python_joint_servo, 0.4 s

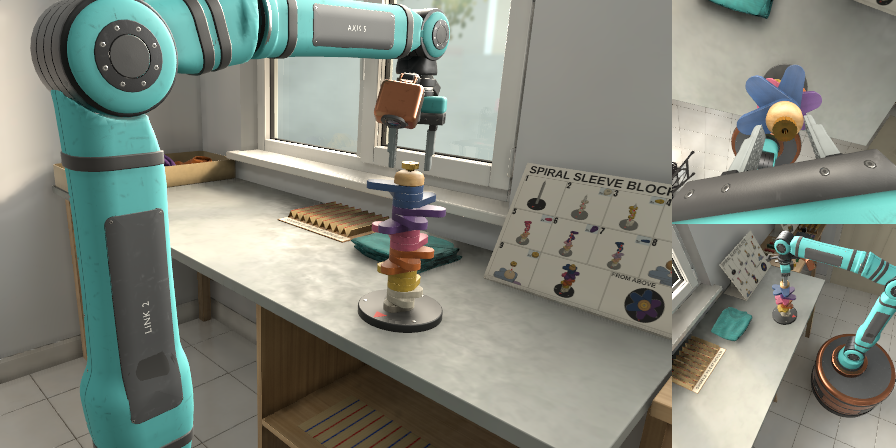R joints -2 -7 96 0 91 152, 580 15 307, 0 0 -100, 50 -87 0, 55. Base. Camera -186 -596 467, 66 70 -28, 73 -68 3
arm.servo_j([-0.028, -0.126, 1.676, 0.002, 1.592, 2.650])
arm.gripper.move(0.055)
base.move(0.000, 0.000, 0.000)

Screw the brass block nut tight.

arm.servo_j([-0.028, -0.109, 1.546, 0.002, 1.708, 2.650])
arm.gripper.move(0.110)
